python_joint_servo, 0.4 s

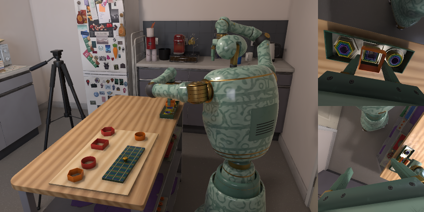R joints 151 34 -91 101 -95 135 -157, 387 -140 394, 0 0 -100, 0 100 0, 110. L joints 92 25 -77 83 119 -120 146, 580 126 75, 1 0 -100, -76 65 -1, 60. Torso joints 224. Base. Camera -877 953 695, 83 -42 -36, -46 -89 -2
right.servo_j([2.629, 0.599, -1.589, 1.763, -1.665, 2.350, -2.742])
right.gripper.move(0.110)
left.servo_j([1.612, 0.434, -1.337, 1.442, 2.081, -2.087, 2.548])
left.gripper.move(0.060)
torso.move(0.224)
base.move(0.000, 0.000, 0.000)

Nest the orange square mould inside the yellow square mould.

left.servo_j([1.587, 0.433, -1.333, 1.430, 2.048, -2.067, 2.523])
left.gripper.move(0.056)
